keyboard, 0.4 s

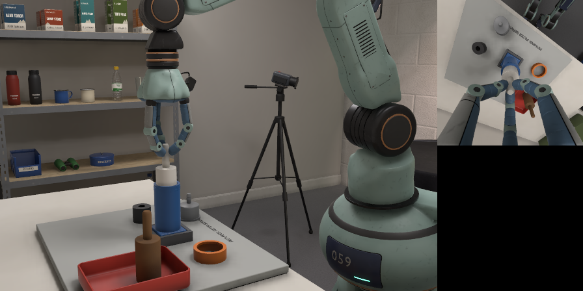R -101 170 844, 1 100 0, 51 0 -86, 8, tips 0 -12 146, 11 6 146, -10 6 146. Base. Camera 367, 0 19 98, 100 0 0

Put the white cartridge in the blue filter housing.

> f43 x8
